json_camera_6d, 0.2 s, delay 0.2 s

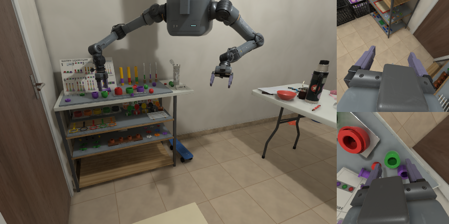R -502 -185 1431, 1 91 41, -26 39 -88, 69. L 307 -165 1101, -31 86 -40, -92 -16 36, 94. Base. Camera 1326, 0 -91 -41
{"right": {"position": [-0.502, -0.185, 1.431], "rotation": [0.965, 0.101, -0.241, -0.261, 0.393, -0.882], "gripper": 0.069}, "left": {"position": [0.307, -0.165, 1.101], "rotation": [-0.250, -0.479, -0.841, -0.918, -0.158, 0.363], "gripper": 0.094}, "base": [0.000, 0.000, 0.000]}

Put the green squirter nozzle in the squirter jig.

{"right": {"position": [-0.500, -0.161, 1.441], "rotation": [0.965, 0.100, -0.242, -0.262, 0.392, -0.882], "gripper": 0.069}, "left": {"position": [0.308, -0.165, 1.101], "rotation": [-0.250, -0.479, -0.841, -0.918, -0.158, 0.363], "gripper": 0.094}, "base": [0.000, 0.000, 0.000]}
